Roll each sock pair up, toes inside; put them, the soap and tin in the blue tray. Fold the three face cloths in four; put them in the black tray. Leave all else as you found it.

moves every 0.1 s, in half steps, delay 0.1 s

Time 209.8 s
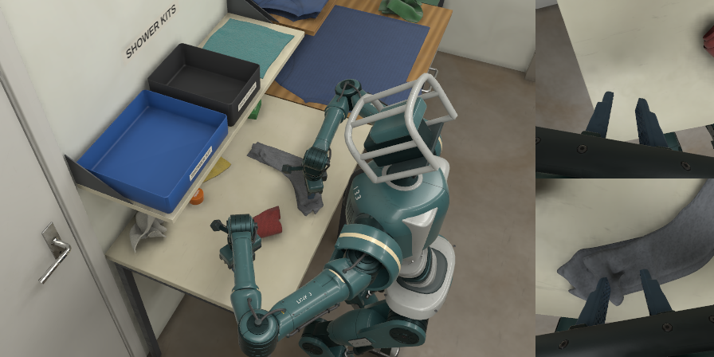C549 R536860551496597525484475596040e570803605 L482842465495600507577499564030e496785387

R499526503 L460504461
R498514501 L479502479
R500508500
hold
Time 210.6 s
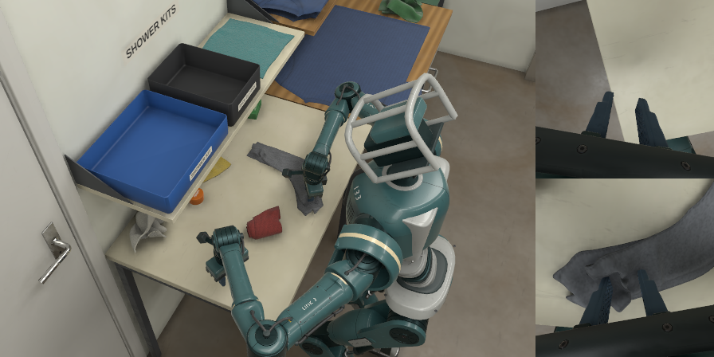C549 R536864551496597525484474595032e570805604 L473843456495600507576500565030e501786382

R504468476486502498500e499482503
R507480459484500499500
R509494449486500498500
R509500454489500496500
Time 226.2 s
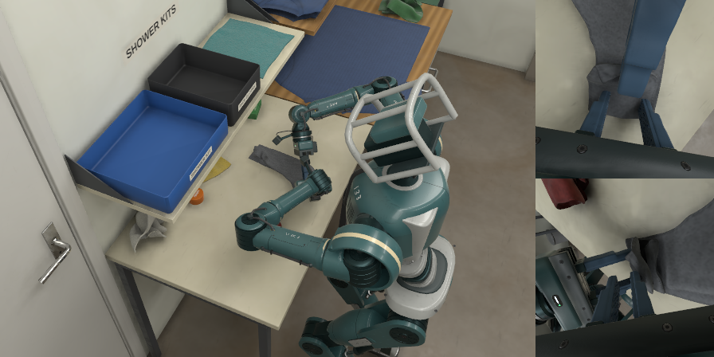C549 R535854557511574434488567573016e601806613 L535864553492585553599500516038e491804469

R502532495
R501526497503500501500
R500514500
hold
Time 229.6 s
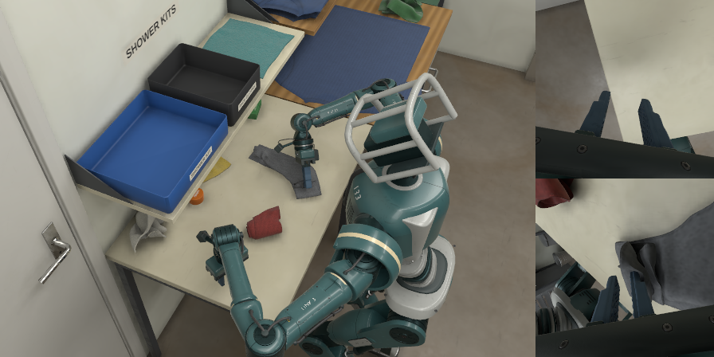C549 R536861555511576436488565575016e601808613 L473843457495600507577499564038e500787382

hold
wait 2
L503500501
hold
hold
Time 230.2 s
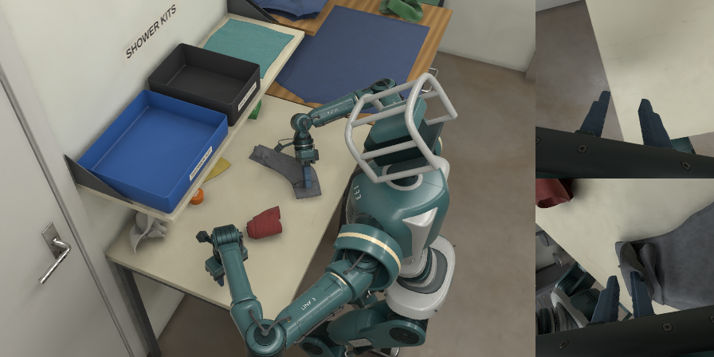C549 R536861555511576436488565575016e601808613 L473843457495600506577500564038e500787382

hold
R501496493500500500526
R502490486
R501490488
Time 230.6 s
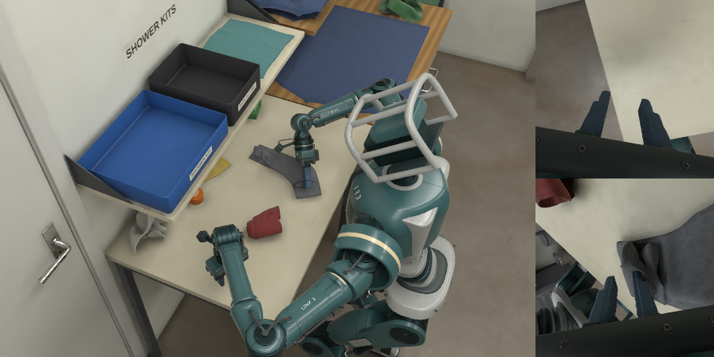C549 R536861554511576436488565575021e601808613 L473843457495600506577500564038e500787382

R500492491
hold
hold
hold
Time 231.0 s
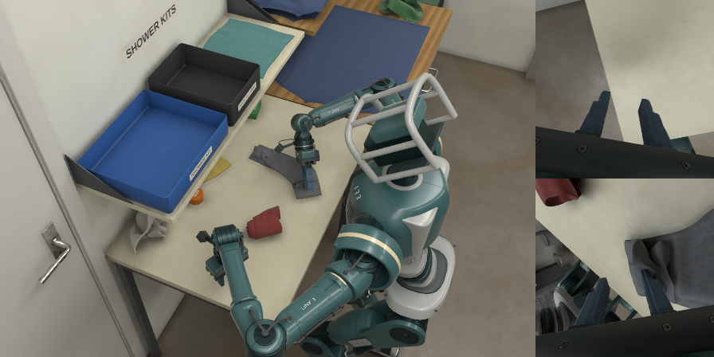C549 R536859552511576436488565575042e600808613 L473843457495600506577500564038e500787382

R502502499507500501500
R502504499517500503500
R501506497527500505500
R500506496533500504500
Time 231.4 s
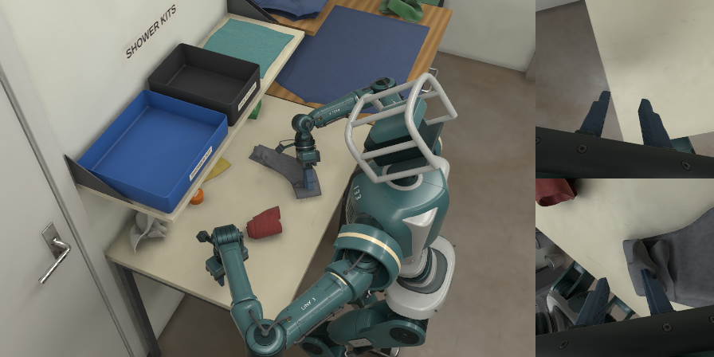C549 R536860552509581443487558580042e600807613 L473843457495600506577500564038e500787382

R500506496537500505500
R501506497538500506500
R502508499538500506500
R500508500536500507500
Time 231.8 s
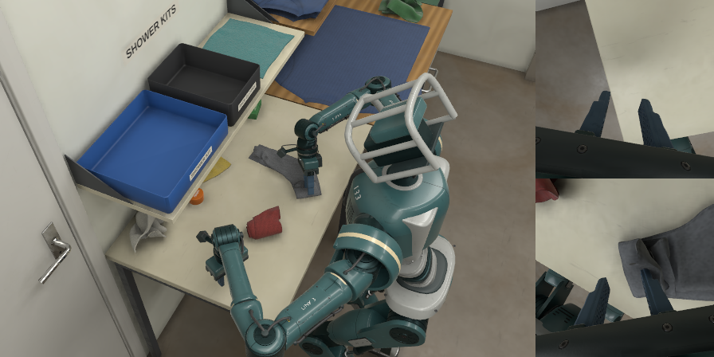C549 R536861551505594467485534593042e595806613 L473843457495600506577500564038e500787382

R500510500536500505500
R500510500537500505500
R502510499538500506500
R502510499538500506500e443500482
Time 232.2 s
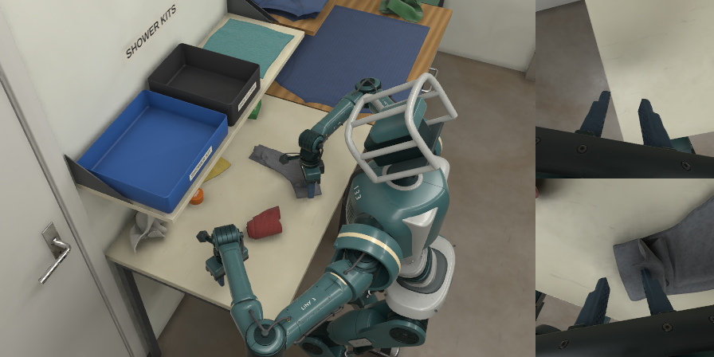C549 R536863551501600494484506599042e587806611 L473843457495600506577500564038e500787382

R501512502537500505500 Le499496503
R499512503536500505500
R500508500529500504500
R500506500521500503500
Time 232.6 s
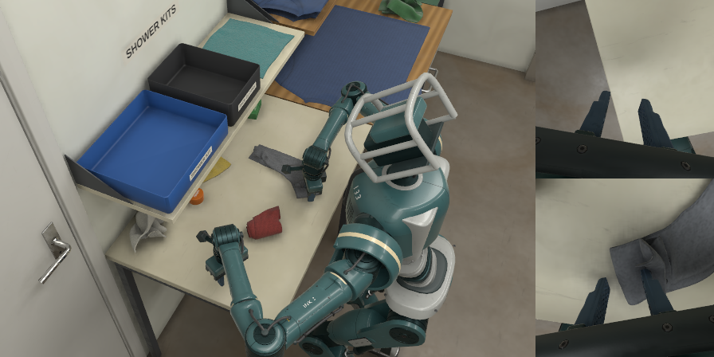C549 R536865552497598517484482597042e576806607 L473843457495600506577500564038e500787383

R500504500512500501500
hold
hold
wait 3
R501500502500500500469
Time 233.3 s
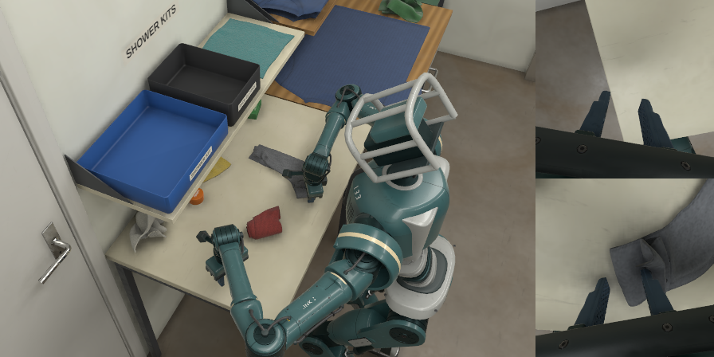C549 R536865551496596527485473595042e571808604 L473843457495600506577500564038e500787382

R500502504
hold
R500502504
R499502503
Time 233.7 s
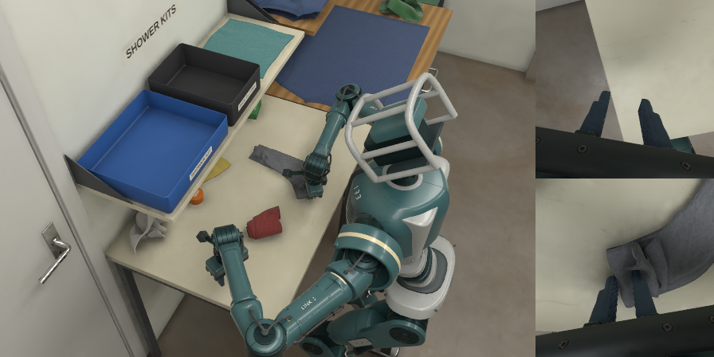C549 R536866552496596527485472595020e571808604 L473843457495600506577500564038e500787382

hold
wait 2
R500502500500500500497
R500502500500500500506
R500500500500500500506
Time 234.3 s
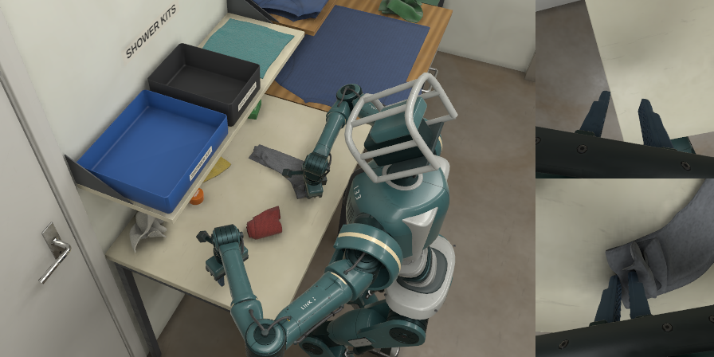C549 R536866552496596527485472595008e572808604 L473843457495600506577500564038e500787382

hold
R500500500500500500506
hold
R500502500500500500506
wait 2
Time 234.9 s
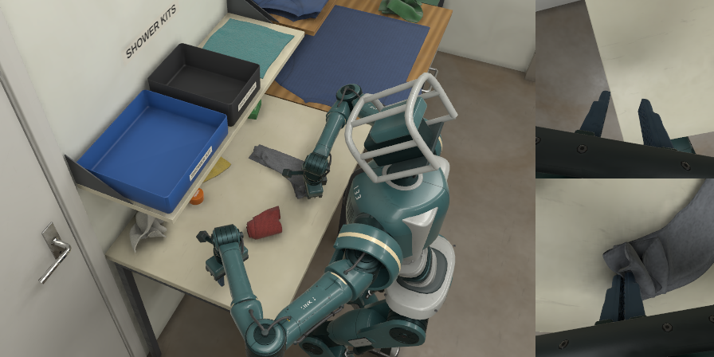C549 R536866552496596527485472595003e571808604 L473843457495600506577500564038e500787382

hold
R499498512500500500537
R497494521
R496494524
R497496517
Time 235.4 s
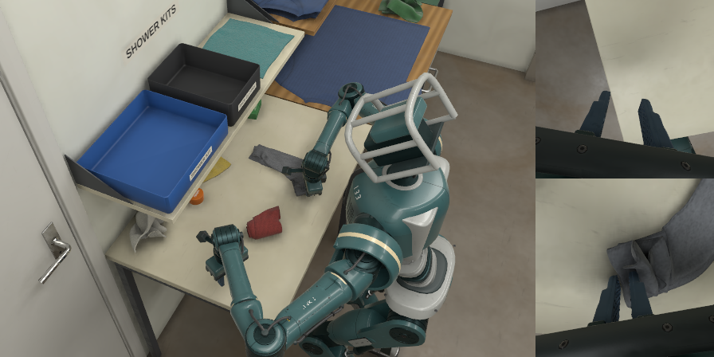C549 R535865555496596527485472595018e573807606 L473843457495600506577500564038e500787382

hold
R499498503
hold
hold
hold
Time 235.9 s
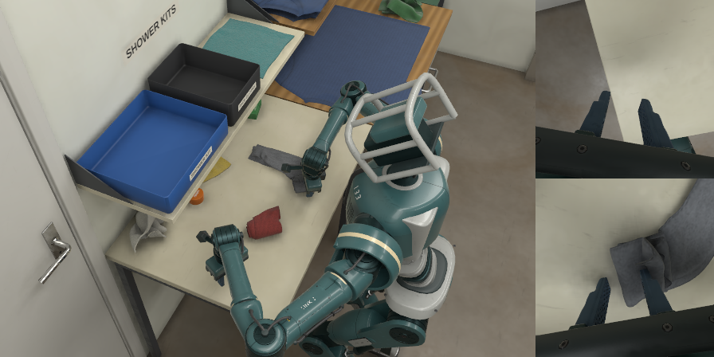C549 R535865557496596527485472595040e575806607 L473843457495600506577500564038e500787382

R499502498497500499500
R499504498493500499500
R500506500488500499500
R500506500486500498500
R500504500486498498500
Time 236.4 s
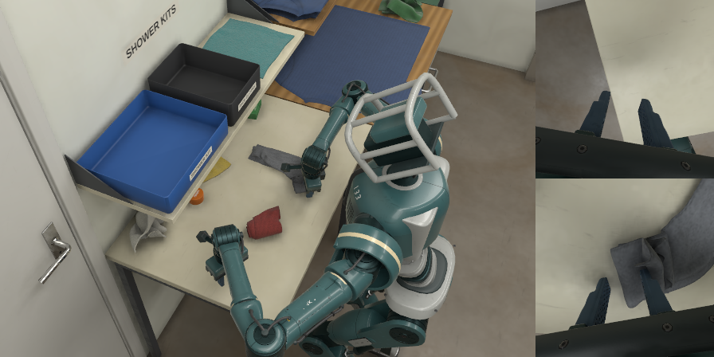C549 R535865557496597523485477596040e577806607 L473843457495600506577500564038e500787382

R500504500490498498500
R500502500496500500500
hold
hold
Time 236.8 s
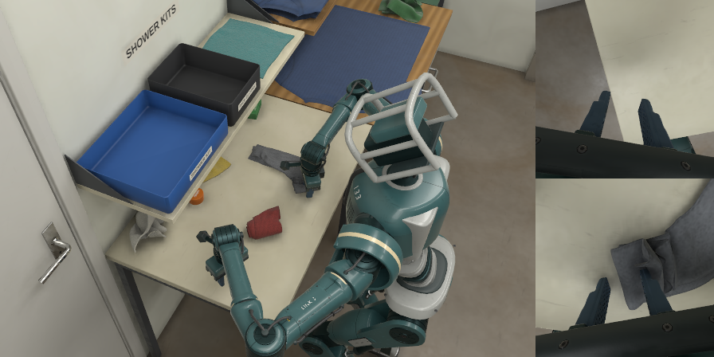C549 R535866557497599516484484597040e580806609 L473843457495600506577500564038e500787382

hold
R500502500
R500504500
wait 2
R500502500
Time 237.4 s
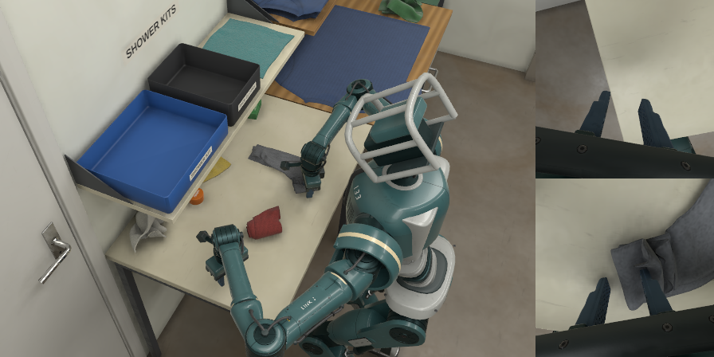C549 R535866557497599516484484597040e580806609 L473843457495600506577500564038e500787382

R500504500
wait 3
R498502501497500499496
hold
R500502500500500500496
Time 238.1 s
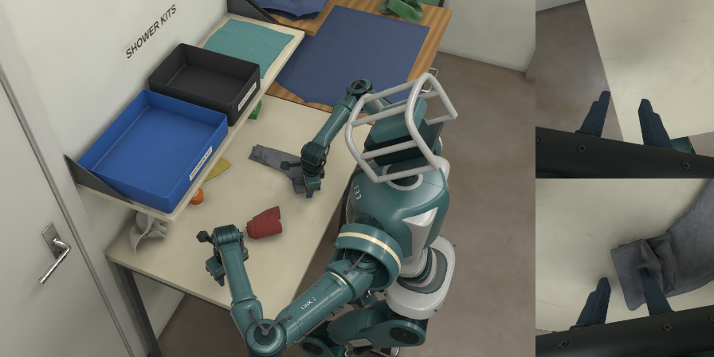C549 R535866557497599516484484597037e580806609 L473843457495600506577500564038e500787382

hold
R502504499500500500496
hold
R500504500497500499496
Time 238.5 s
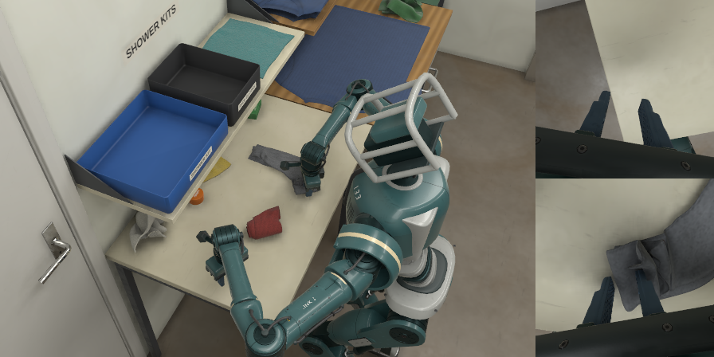C549 R535866557497599516484484597029e580806609 L473843457495600506577500564038e500787382

hold
R502504499500500500496
R502504499500500500500
R502504499497500499496
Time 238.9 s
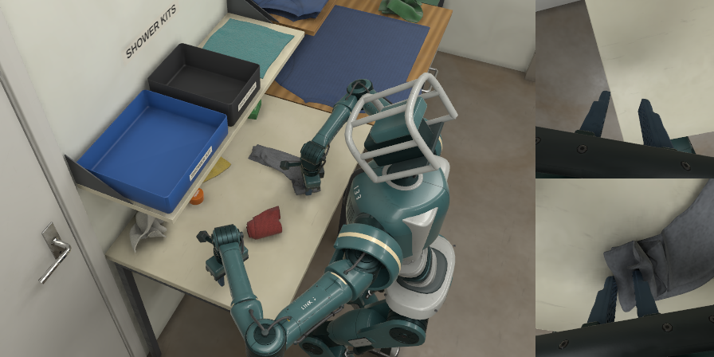C549 R535866557497599516484484597022e580806609 L473843457495600506577500564038e500787382

R500504500497500499500
R500506500500500500496
hold
R501504497497500499496
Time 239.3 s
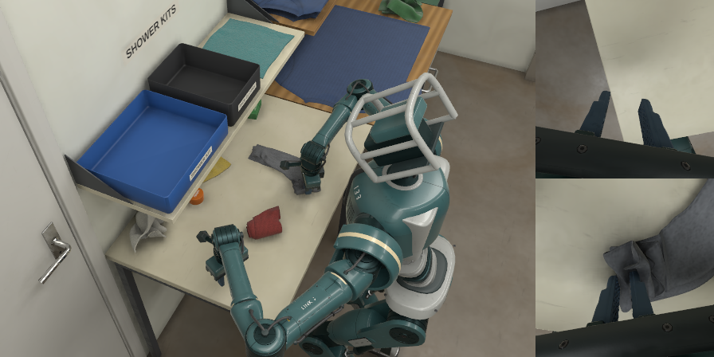C549 R535866557497599516484484597015e580806609 L473843457495600506577500564038e500787382

R501504497497500499500
R502506499500500500497
hold
R502504499497500499497
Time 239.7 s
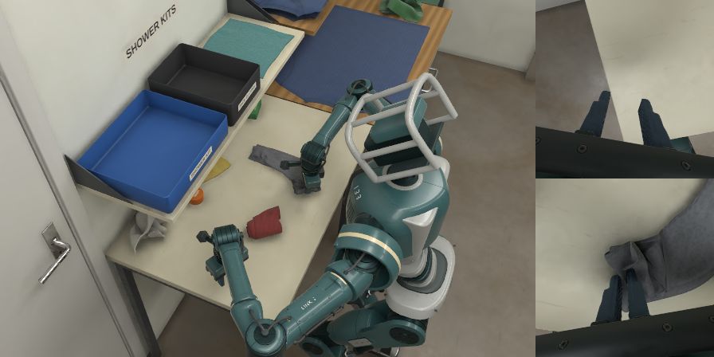C549 R535866557497599516484484597009e580806609 L473843457495600506577500564038e500787382

hold
hold
hold
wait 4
R501494497493500499500
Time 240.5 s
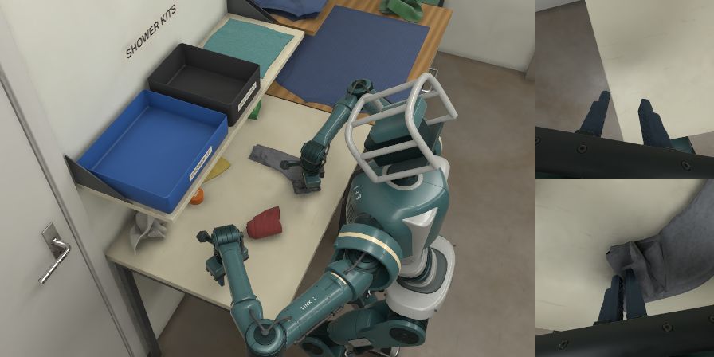C549 R535866557497599515484484597006e581806609 L473843457495600506577500564038e500787382

R502488495485500496500
R502478495475500494500
R500470496471500494500
R499470503467500496500
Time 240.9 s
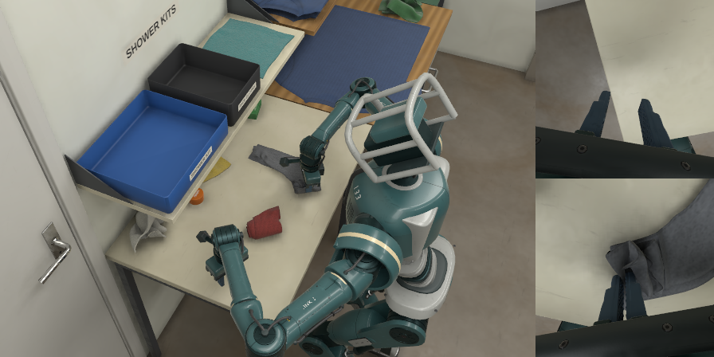C549 R535863556500600505483495598005e584805610 L473843457495600506577500564038e500787382

R497476508466500494506
R497480512466498494500
R496480515466496494500
R495480518466498494500
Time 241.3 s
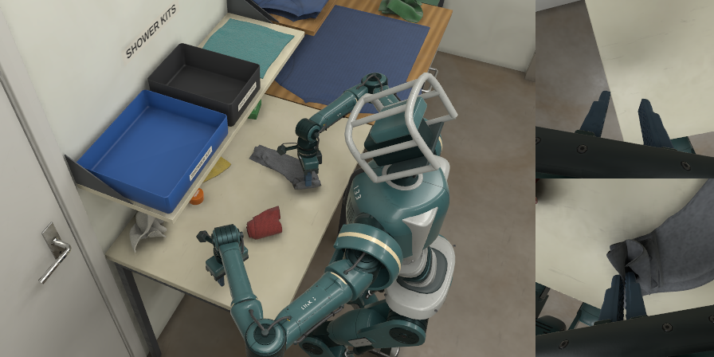C549 R535858557504598481483519597005e593802613 L473843457495600506577500564038e500787382

R495482518466498494500
R496488520466496494500
R496494524466496494500
R493498528466496494500
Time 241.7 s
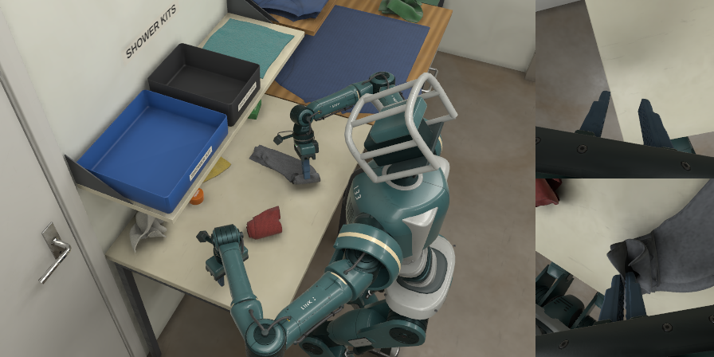C549 R534855561509591460483541590005e598802614 L473843457495600506577500564038e500787382

R493500528468496493500
R491504528468496493500
R492506530468496493500
R493512532471496494500
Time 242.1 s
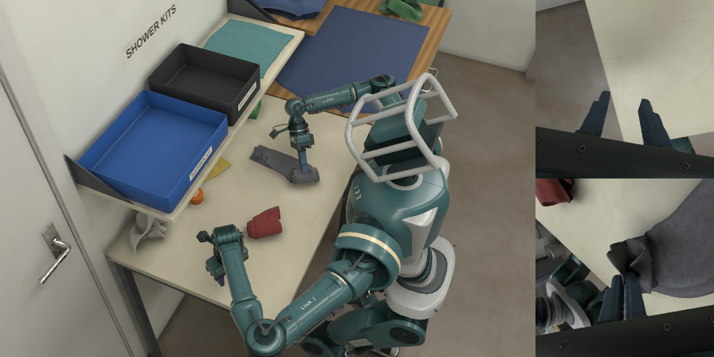C549 R533854566515578440483562576005e598805613 L473843457495600506577500564038e500787382

R493518532478496495500
R493524532482496495500
R493526532485496496500
R495524527488496497500
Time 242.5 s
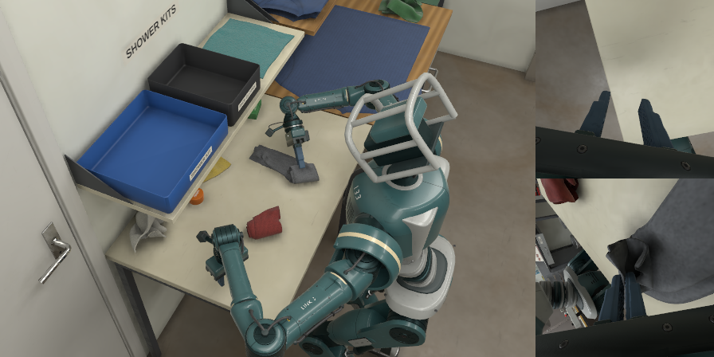C549 R531858574520563425484578561005e594809612 L473843457495600506577500564038e500787382

R495516518492498497500
R498508510497498499500
hold
hold
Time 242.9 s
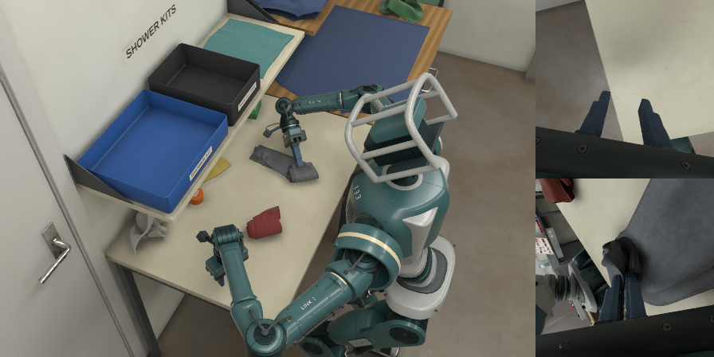C549 R530861578523557421485582555005e590812610 L473843457495600506577500564038e500787382

hold
R500496496500500500535
R501490493
R502486490
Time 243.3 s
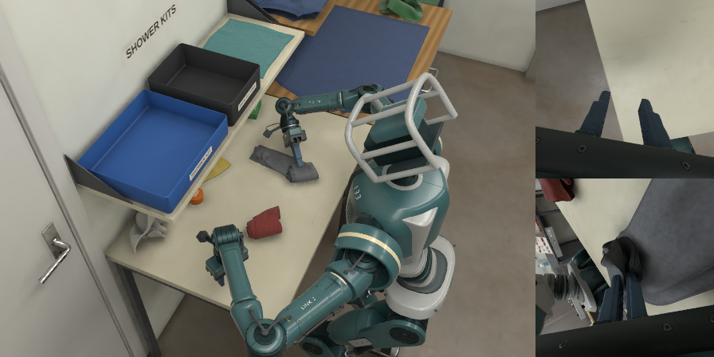C549 R530861578523557421484582555011e590812610 L473843457495600506577500564038e500787382

R503486492
R502492495
R501496497
hold
